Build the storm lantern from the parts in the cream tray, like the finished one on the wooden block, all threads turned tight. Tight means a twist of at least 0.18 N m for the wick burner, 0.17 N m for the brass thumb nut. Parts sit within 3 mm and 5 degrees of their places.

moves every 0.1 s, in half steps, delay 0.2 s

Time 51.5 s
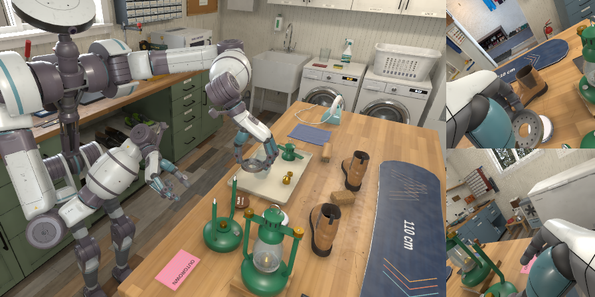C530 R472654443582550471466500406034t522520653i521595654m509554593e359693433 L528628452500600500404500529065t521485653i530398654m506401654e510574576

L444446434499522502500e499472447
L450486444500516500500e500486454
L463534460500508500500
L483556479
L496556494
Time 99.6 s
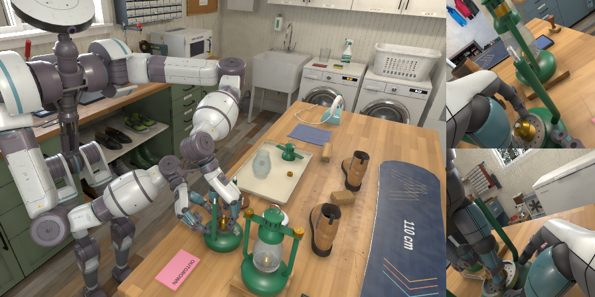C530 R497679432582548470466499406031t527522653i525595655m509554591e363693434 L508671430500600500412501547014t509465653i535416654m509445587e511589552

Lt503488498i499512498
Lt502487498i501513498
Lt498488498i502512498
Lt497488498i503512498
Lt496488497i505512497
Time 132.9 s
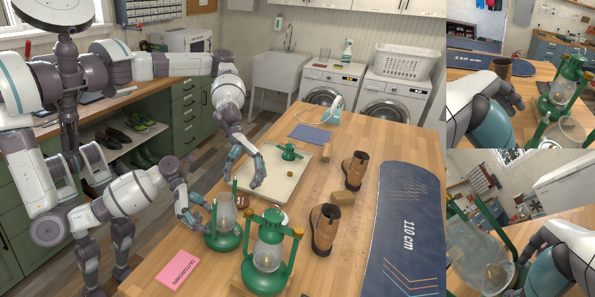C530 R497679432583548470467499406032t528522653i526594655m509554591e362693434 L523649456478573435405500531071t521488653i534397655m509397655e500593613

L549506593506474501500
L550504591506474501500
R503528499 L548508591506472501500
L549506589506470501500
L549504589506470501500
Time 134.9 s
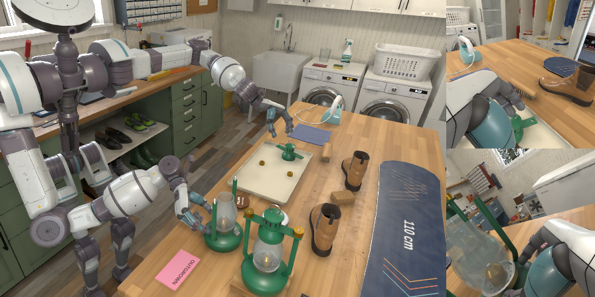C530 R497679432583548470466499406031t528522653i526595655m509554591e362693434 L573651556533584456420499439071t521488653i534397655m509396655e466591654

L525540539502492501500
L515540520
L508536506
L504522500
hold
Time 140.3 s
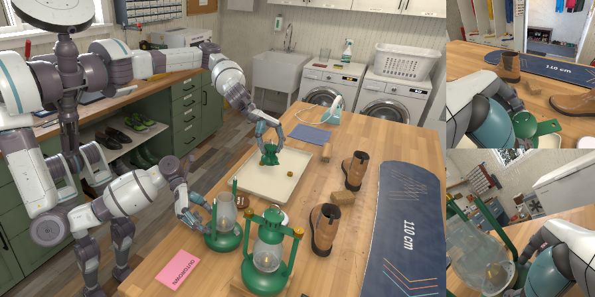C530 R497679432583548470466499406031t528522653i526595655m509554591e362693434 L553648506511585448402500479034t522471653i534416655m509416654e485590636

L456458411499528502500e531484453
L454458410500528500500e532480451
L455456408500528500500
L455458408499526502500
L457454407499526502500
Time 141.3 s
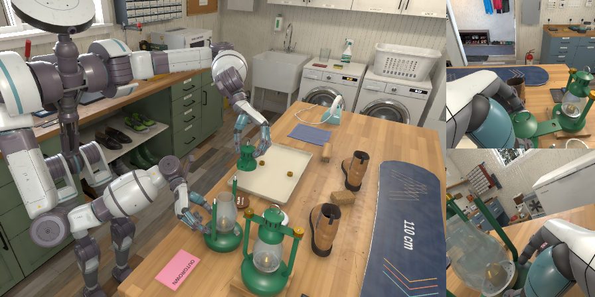C530 R497679432583548470466499406031t528522653i526595655m509554591e362693434 L524622457484585450405500530034t522471653i534416655m509416654e502582608

L455484408500518500500e522482418
L464516423499512502500e517494435
L474544445498508499500e512510453
L489562471e508524477
L500556489e503522493
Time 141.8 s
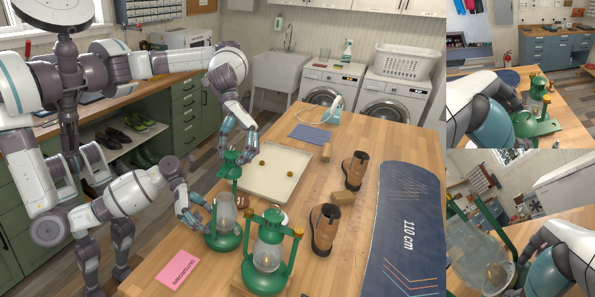C530 R497679432583548470466499406032t528522653i526595655m509554591e362693434 L512615436476585453411500545034t522471653i534416655m509416654e508578587

L503542497499500502500
L503528499
L503518499
L505508498
hold
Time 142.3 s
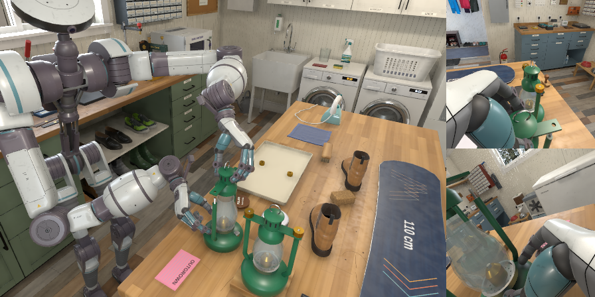C530 R497679432583548470466499406031t528522653i526595655m509554591e362693434 L509628431475585453412500547034t522471653i534416655m509416654e509582584

hold
hold
L503504499500498500500
L503506499
L503510499
L503514499
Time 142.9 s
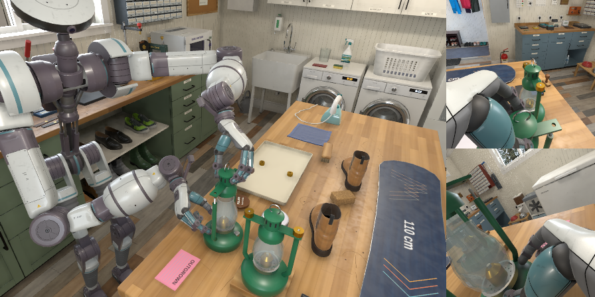C530 R497679432583548470466499406032t528522653i526595655m509554591e362693434 L509628431475585453411500546034t522471653i534416655m509416654e509583584

L503516497
L503514497
L503512497
L503510497
L505510498
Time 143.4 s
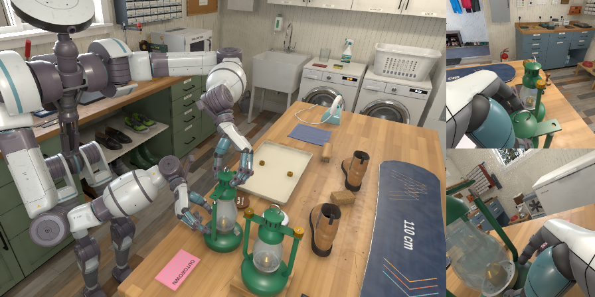C530 R497679432583548470466499406031t528522653i526595655m509554591e362693434 L509631431476585453411500546034t522471653i534416655m509416654e509584584

L505510498
L503510497
L503512497
L503514497
L505516498
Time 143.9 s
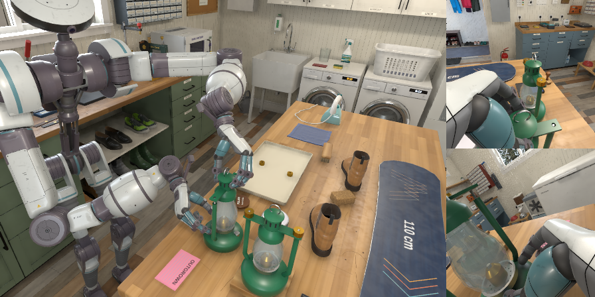C530 R497679432583548470466499406031t528522653i526595655m509554591e362693434 L509633431476585453411500546034t522471653i534416655m509416654e509585584

L505516498
L503514497
L503512497
L503510497
hold
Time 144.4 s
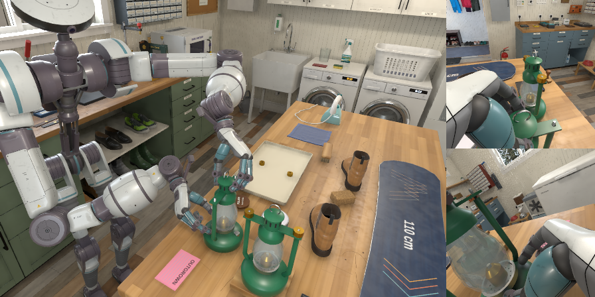C530 R497679432583548470466499406031t528522653i526595655m509554591e362693434 L509636431476585453411500546034t522471653i534416655m509416654e509587584

L505506498
hold
hold
Lt502485497i499507498m500507498
Lt501495499i500502499m500502499
L503502497t500501500i500499500m500499500
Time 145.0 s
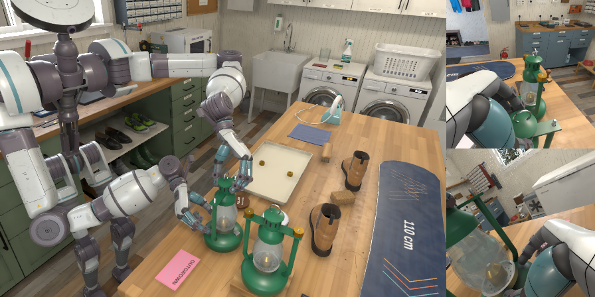C530 R497679432583548470466499406031t528522653i526595655m509554591e362693434 L509637431476585453411500546034t522471653i534416655m509416654e509587584

hold
Li500499500m500499500
Lt500501500i500499500m500499500
Lt500502500i500497500m500497500
Lt500506500i500492500m500492500
Lt499509500i500490500m500490500
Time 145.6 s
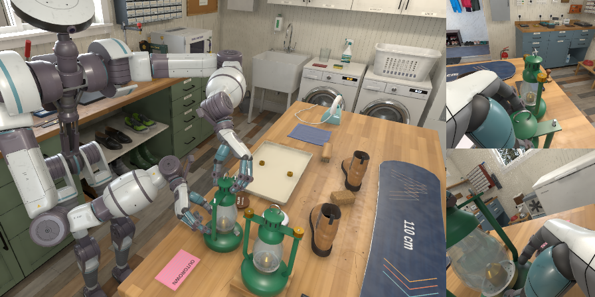C530 R497679432583548470466499406031t528522653i526595655m509554591e362693434 L509637431476585453411500546039t522473653i534414655m509414654e509587584

L503500497t499510500i500489500m500489500e500492500
L503482497t500506500m500492500e500484500
L503460497t500503500e499478502
L504444500e498474504
L505432498e498470499
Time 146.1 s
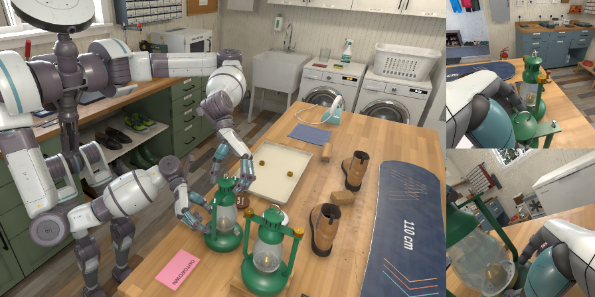C530 R497679432583548470466499406031t528522653i526595655m509554591e362693434 L509636431476585453411500546060t521483653i534402655m509402655e509585584

L503436497e498472499
L504446495e498474499
L506470496e499486497
L505494498
hold
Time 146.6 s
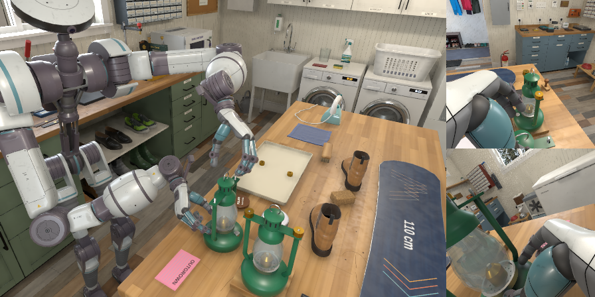C530 R497679432583548470466499406032t528522653i526595655m509554591e362693434 L509620431476585453411500546064t521485653i534400655m509399655e509578584

hold
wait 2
Lt500503500i498495501m499506498
Lt500512501i495485502m498522487
Lt500522500i491477500m498539465
Lt500523499i492478498m500538449
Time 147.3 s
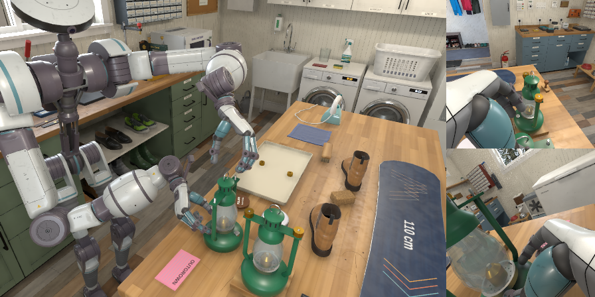C530 R497679432583548470466499406032t528522653i526595655m509554591e362693434 L509617431476585453411500546064t521485653i534400655m509400654e509578584

Lt500518497i492486496m501521457
Lt500509498m501508474
Lm501502490
Lm500501495
Lt500496501i499500500
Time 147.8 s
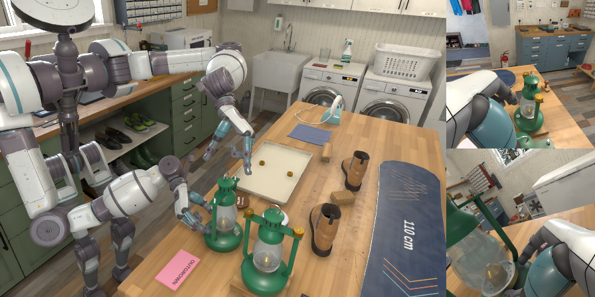C530 R497679432583548470466499406032t528522653i526595655m509554591e362693434 L509617431476585453411500546082t521512652i522375654m508444598e509578584

L515512511502502501500t500492501i500504500
L532524531504506500500t500489501i500507500
L551536553505512498500t500489501i500509500
L563542566508518497500t500489500i500509500e485514565
L567546572509522495500t500489500i500510500e483512560
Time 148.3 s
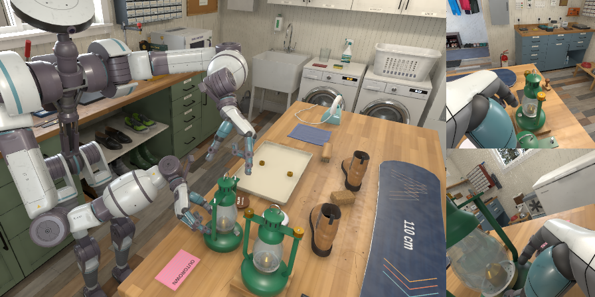C530 R497679432583548470467499406032t528522653i526594655m509554591e362693434 L511619434475586455412500548072t521506653i521381655m508445593e508579587

L567546571509524493500t500489500i500511500e482510556
L567548571510524491500t500490500i500510500
L567548572510526491500t500489500i500510500
L567546572510528491500t500490500i500510500
L565546572511530490500t500490500i501511500
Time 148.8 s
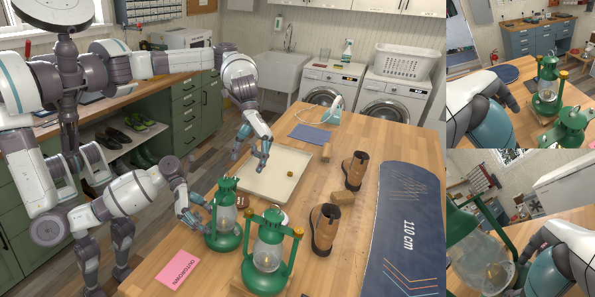C530 R497679432583548470467499406032t528522653i526595655m509554591e362693434 L527630453473590467423500564048t521490653i521397655m508445593e504583602

L565548572512530488500t500491500i500505500
L565548572512530488500t500492500i500506500e490510522
L565548572509530489500t500500499i500505499e491508520
L565546572510530487500t500494499i501512498m500500497e493510517
L562550573508530486500t500499500i500501500m501500500e494514515
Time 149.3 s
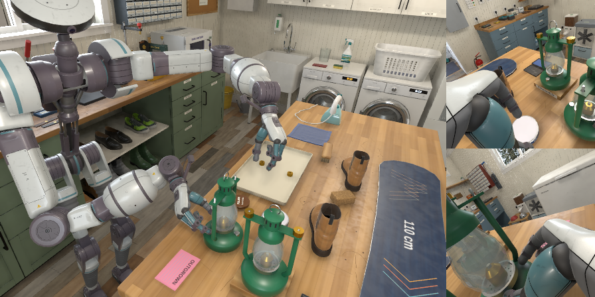C530 R497679432583548470467499406032t528522653i526595655m509554591e362693434 L543642474476595482442500582028t521475653i522408655m508446593e500587611

L565546572506530485500t500497500i500502500
L564548574506530485500t501491499i501506499m500500498
L564548574506528487500t500500501i500498500m499500501
L564548574506526487500t500502501
L564548574506526487500t499505501m500500502e500510500
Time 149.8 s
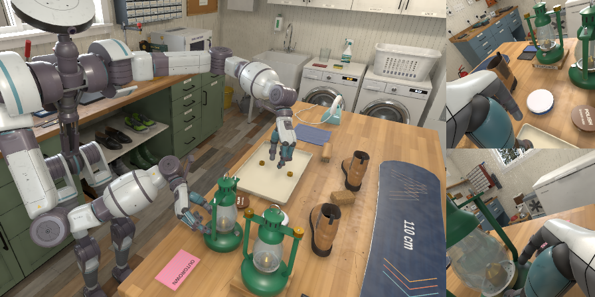C530 R497679432583548470467499406032t528522653i526595655m509554591e363693434 L559653494485599494466501594020t522471653i523416654m509446592e498591615

L561548570503524488500e501508498
L558544567503520488500
L551542559502518490500
L546534550503514493500
L538528538502510494500
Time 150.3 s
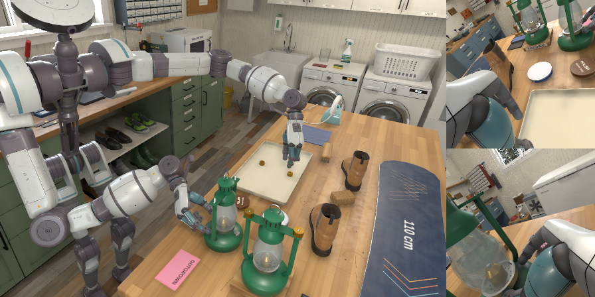C530 R497679432583548470466499406032t528522653i526595655m509554591e362693434 L575665514496600499488501599023t521473654i523412654m509446593e498594616

L527524529502506496500
L517516516501504498500
L510508507
hold
hold
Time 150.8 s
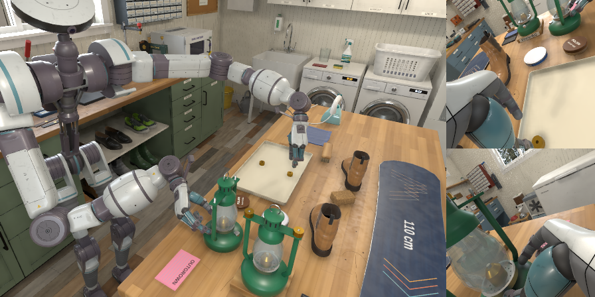C530 R497679432583548470466499406032t528522653i526595655m509554591e362693434 L583671524500600500496500600023t521473654i523412654m509446593e498597615

L503506497t500497499i499499500
L503522499i500502500
L503540499t500493499i500503500
L503552499t500499500i500500501
L503552499t500501500i500499500e503508493
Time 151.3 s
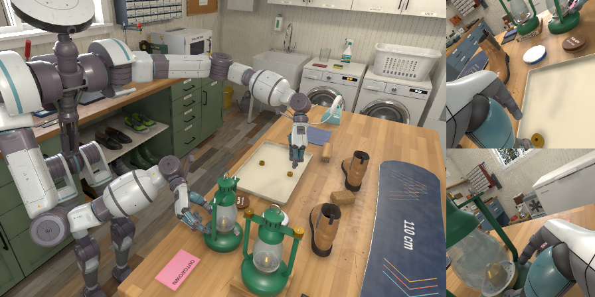C530 R497679432583548470467499406032t528522653i526595655m509554591e362693434 L583673524500600500497500600021t521470653i522413654m509446593e498598614

L503550499t501495499i501507499m500500498
L503542497t500501501i500502500m500500501
L501536498m500500501
L503526499m500500501
L503516497t500501500
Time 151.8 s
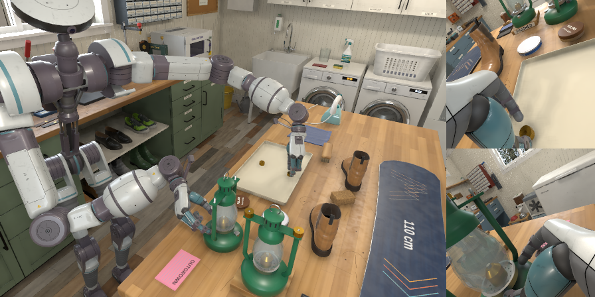C530 R497679432583548470466499406032t528522653i526595655m509554591e362693434 L583685524500600500497500600016t522467653i523416655m509446592e499601612

hold
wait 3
Lt500498500i500502500
Lt500494500i501506500
hold
Lt500495500i501506500
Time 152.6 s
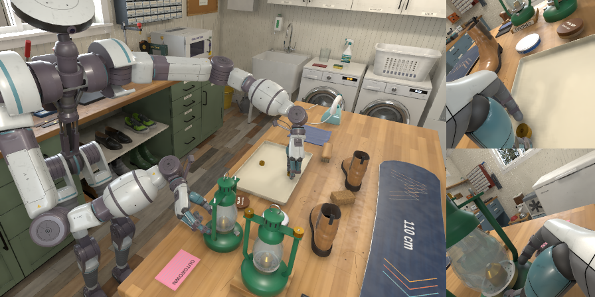C530 R497679432583548470466499406032t528522653i526595655m509554591e362693434 L583687524500600500496500600017t521468653i523415655m509446593e499602612

Lt500495500i500506500
Lt500499500i500506500
L504506500t500497499i500504499
Lt501491497i502509497m500500497
Lt501485496i502513496m500501496
